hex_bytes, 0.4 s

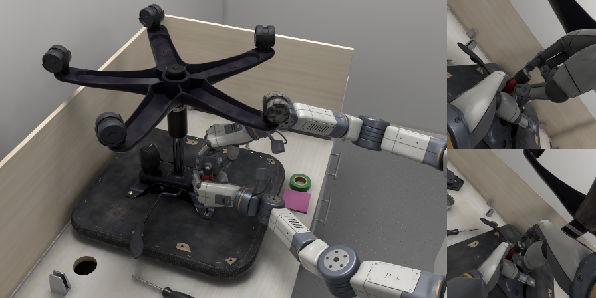R -10 808 920, -36 93 -4, -93 -36 -8, 17, tips 17 25 123, 15 69 125, 7 45 66, -10 42 59, -21 41 54. L -37 856 974, -43 0 90, 90 0 43, 33, tips 15 12 123, 19 -37 70, 5 -34 70, -9 -32 70, -19 -32 66. Camera 1033, 2 63 78, 100 -3 0

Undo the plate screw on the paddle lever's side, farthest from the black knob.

800800800800800800FFF7FC88E7E68117647E78007FF8238017FF80D80C80081B800800800800800800A8C8008008008048247FB800800800800800800800800800
